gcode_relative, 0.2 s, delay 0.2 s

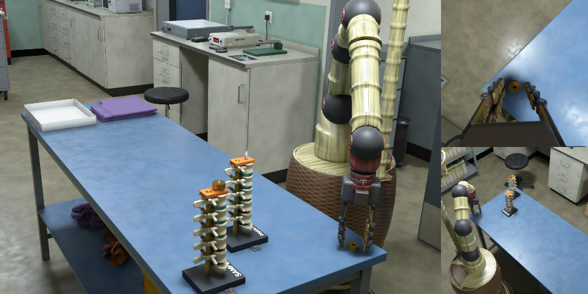R 239 528 30, 0 -1 -100, 90 -43 0, 49. Base. Camera 923 1625 749, -25 -90 -35, -96 26 2

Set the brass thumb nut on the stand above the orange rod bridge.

G91 G1 X0.0 Y0.0 Z0.0 A0.0 B0.0 C0.0 S16.0
